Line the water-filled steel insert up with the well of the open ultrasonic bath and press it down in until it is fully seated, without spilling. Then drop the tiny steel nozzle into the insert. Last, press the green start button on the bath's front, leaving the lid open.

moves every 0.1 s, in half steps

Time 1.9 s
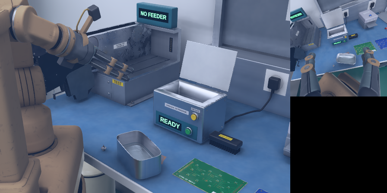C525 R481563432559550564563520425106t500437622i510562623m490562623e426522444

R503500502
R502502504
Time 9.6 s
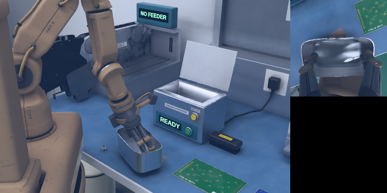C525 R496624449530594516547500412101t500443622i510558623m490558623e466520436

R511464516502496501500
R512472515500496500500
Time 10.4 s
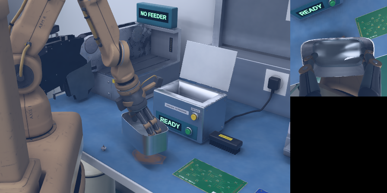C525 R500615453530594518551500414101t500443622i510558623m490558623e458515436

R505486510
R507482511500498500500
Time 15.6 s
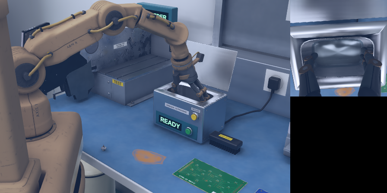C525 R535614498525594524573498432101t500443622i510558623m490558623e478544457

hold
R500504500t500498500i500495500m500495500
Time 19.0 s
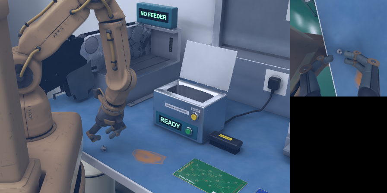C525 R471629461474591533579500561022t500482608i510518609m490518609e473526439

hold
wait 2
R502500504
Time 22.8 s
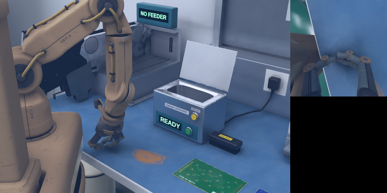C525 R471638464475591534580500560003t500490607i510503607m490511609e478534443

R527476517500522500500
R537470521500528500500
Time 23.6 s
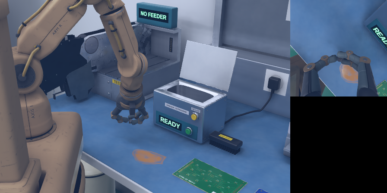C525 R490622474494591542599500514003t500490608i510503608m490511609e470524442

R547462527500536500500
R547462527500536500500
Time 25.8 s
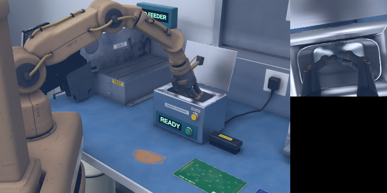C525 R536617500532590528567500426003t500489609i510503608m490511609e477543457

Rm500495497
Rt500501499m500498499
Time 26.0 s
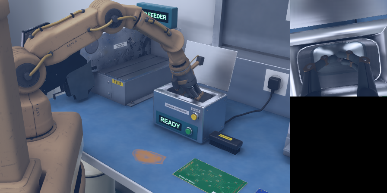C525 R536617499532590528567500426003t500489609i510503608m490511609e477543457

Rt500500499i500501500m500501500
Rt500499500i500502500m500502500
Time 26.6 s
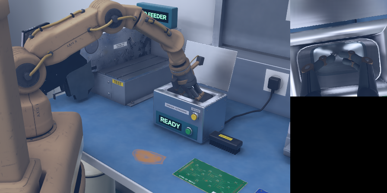C525 R536617499532590528567500426013t500485609i510508608m490515609e477543457

Rm500504500
hold
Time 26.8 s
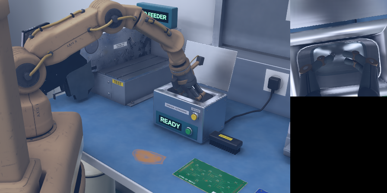C525 R536617499532590528567500426021t500482609i510516609m490518609e477543457

Rt500499499i500503500
hold
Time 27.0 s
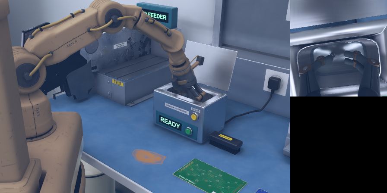C525 R536617499532590528567500426022t500482608i510517609m490518609e477543457

hold
hold
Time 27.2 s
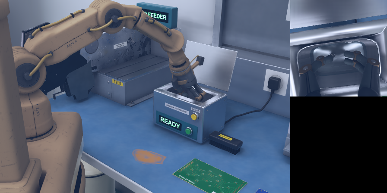C525 R536617499532590528567500426022t500481608i510517609m490518609e477543457

hold
hold
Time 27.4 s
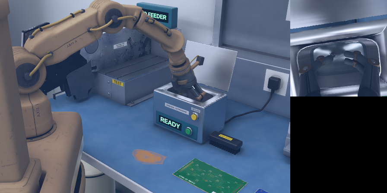C525 R536617499532590528567500426022t500481608i510518609m490518609e477543457

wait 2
R499498502
hold
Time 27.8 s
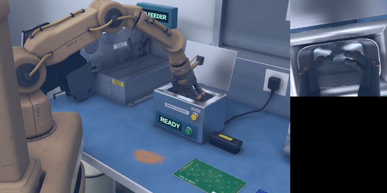C525 R536617499532590528567500426022t500481608i510518609m490518609e477543457

hold
hold
R494484494t500495500i500506500m500505500
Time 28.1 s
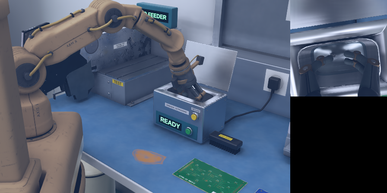C525 R536617499532590528567500426022t500481608i510518609m490518609e477543457

R489462488t500489500i500511500m500511500
R482442479t500485504i500516504m500515504
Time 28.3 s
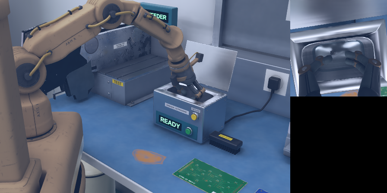C525 R535613498532590528567500426029t500478608i510521609m490522609e476539456

R477434469m500512503
R467448451506498494500i500508503
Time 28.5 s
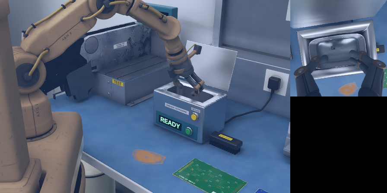C525 R532605495532590529567500426047t500469611i510531612m490531612e473533453

R459470437514494490500
R463488439512494489500
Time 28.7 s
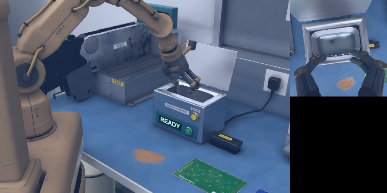C525 R528602488535587534569501428053t500466612i510533613m490533612e468525447

R472502450508498491500
R480512464506498494500
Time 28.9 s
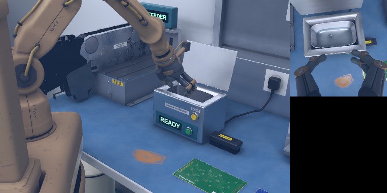C525 R525601482538584538570501428053t500466612i510534613m490533612e465521443

R487518475506498494500
R489522484505498496500
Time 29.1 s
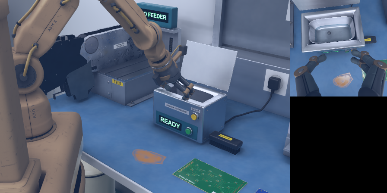C525 R523602480539583539570501429053t500466612i510534613m490533612e465520442

R492522486503498495500
R494524491503498495500
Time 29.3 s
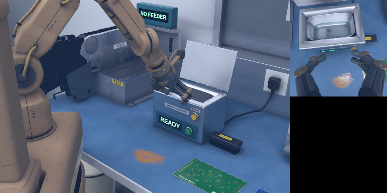C525 R522605478541581542571501429053t500466612i510534613m490533612e465520441

R495528492505498496500
R495534492505498496500
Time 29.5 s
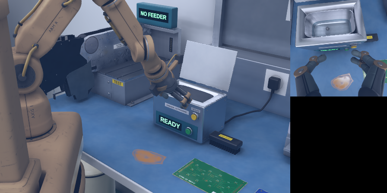C525 R522608476541580543571501430053t500466612i510534613m490533612e467521441

R496540495507498493500
R496554495509498489500
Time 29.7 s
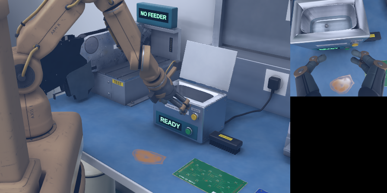C525 R521613476543578546572502430053t500466612i510534613m490533612e470524441

R499570494511496486500
R501580498512496484500
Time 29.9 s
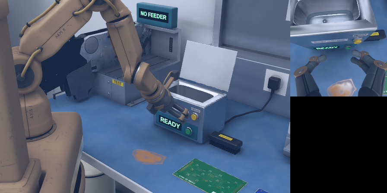C525 R521620475546573550573501431053t500466612i510534613m490533612e475529441

R502580501511496486500
R503564502510496487500
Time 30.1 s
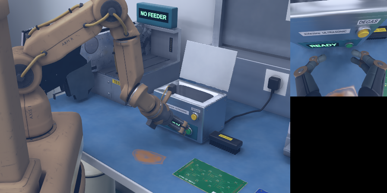C525 R521627475549570553573501432053t500466612i510534613m490533612e482538442

R501544503508496491500
R499522502
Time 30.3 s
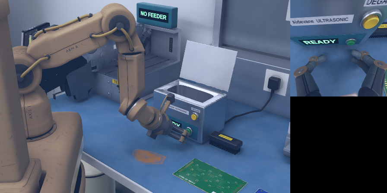C525 R521634475551565557574500433053t500466612i510534613m490533612e485545441

hold
hold
hold
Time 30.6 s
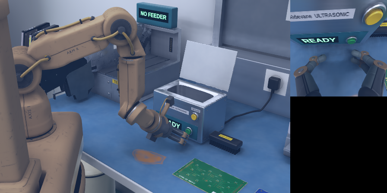C525 R521635475551564557575500433053t500466612i510534613m490533612e485546441

hold
R504500512
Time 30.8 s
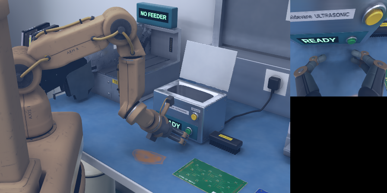C525 R521635475551564557575500433053t500466612i510534613m490533612e485546441

R508500521
R509500520
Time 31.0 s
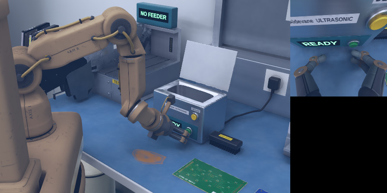C525 R522635477551564557575500433053t500466612i510534613m490533612e485546443

R509500515
R509500513
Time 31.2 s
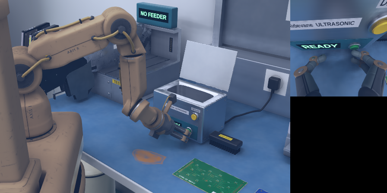C525 R523635479551565557575500433053t500466612i510534613m490533612e485546444

R506498509
R505500508
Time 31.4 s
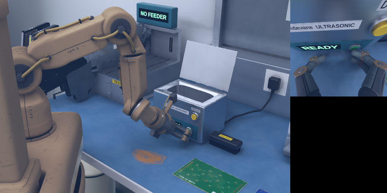C525 R524635479551565557574500433053t500466612i510534612m490533612e485546444

hold
R504500505
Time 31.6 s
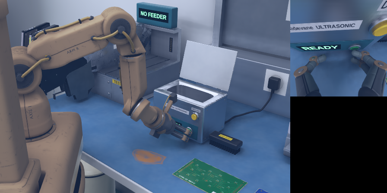C525 R524635479551564557574500433053t500466612i510534612m490533612e485546444

R504500505500500500500
R502500504t500498502i500502503m500503503
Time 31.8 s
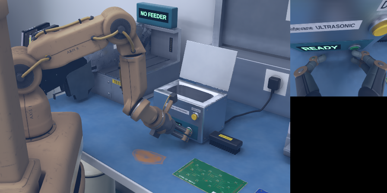C525 R524635480551564557574500433053t500466612i510534612m490533612e484546444

R494498494t500493508i500509511m500508510
R486494484t500486510i500511512m500509510
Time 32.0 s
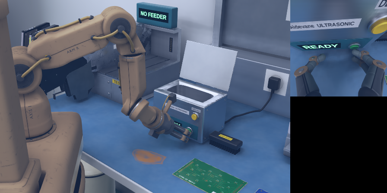C525 R523634479551564557574500433058t500464614i510536615m490537616e484546444

R477484476t500484508i500518510m500512507
R471472470i500517504m500511503
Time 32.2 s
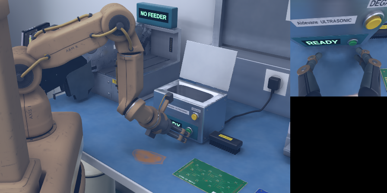C525 R521633476551564557574500433076t500454621i510546624m490544622e484544442

R473456471i500507500
R477446476i500500498
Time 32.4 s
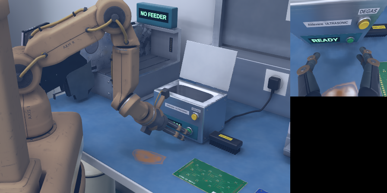C525 R518628473551564557574500433090t500448622i510555625m490550623e482539439

R482450484t500499500
R487462490
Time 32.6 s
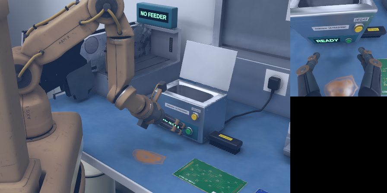C525 R515621470551564557574500433089t500448622i510552623m490552623e479533437

R494480494
R500494500
